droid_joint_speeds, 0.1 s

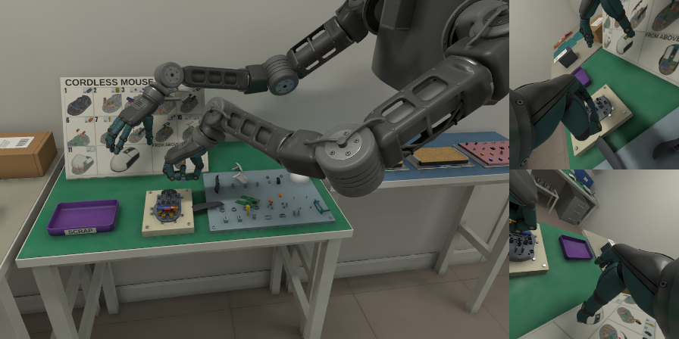R joints 40 18 -25 65 47 -54 -37, 718 -188 113, 23 -2 -97, 71 68 16, 96, tips 15 -12 123, 21 106 124, 4 106 125, -13 107 122. L joints 53 12 -76 78 21 -68 63, 586 -46 70, 0 0 -100, -99 13 0, 3, tips 17 -33 106, 18 -58 108, 7 -43 69, -10 -41 62. Torso joints 424. Base. Camera 581 784 587, -19 -84 -50, -98 19 5

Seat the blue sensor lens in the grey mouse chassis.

[0.00, 0.00, 0.00, 0.00, 0.00, 0.00, 0.00, 0.00, 0.000, 0.000, 0.000, 0.000, 0.000, 0.000, 0.000, 0.000, 0.000, 0.000, 0.000, 0.000, -0.07, -0.16, 0.04, -0.64, -0.16, 0.34, 0.09, 0.99, 0.000, 0.000, 0.000, 0.000, 0.000, 0.000, 0.000, 0.000, 0.000, 0.000, 0.000, 0.000, 0.000, 0.000, 0.000, 0.00]
